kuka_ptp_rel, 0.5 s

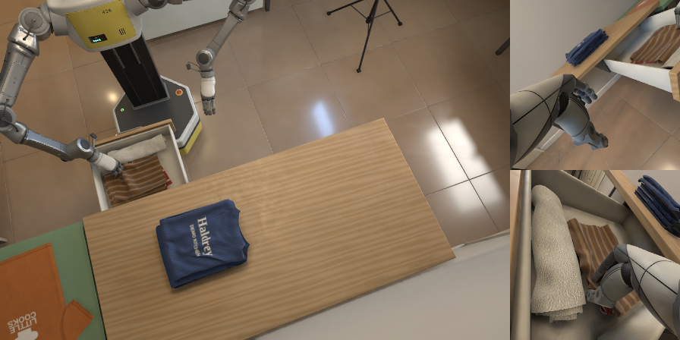R joints 62 53 -123 90 -40 -12 124, 509 -216 695, -4 -5 -100, 67 74 -6, 10, tips 15 32 134, 16 70 136, 7 47 80, -11 43 71. L joints 11 82 -74 130 -29 -41 100, 404 314 832, 17 -4 -98, -95 26 -17, 79, tips 11 -3 134, 25 -99 135, 7 -99 135, -11 -99 131. Torso joints 773. Base. Camera 1333 218 2459, -31 11 -94, 34 94 0

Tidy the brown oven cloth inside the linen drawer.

R: PTP_REL {A1 -0.42, A2 2.23, A3 1.07, A4 2.96, A5 -0.41, A6 -2.37, A7 -0.05}
R: GRIP(13.2)
R: SET_thumb({thumb_x 0.2, thumb_y -1.0, thumb_z 0.0})
R: SET_index({index_x 0.4, index_y 1.2, index_z 0.2})
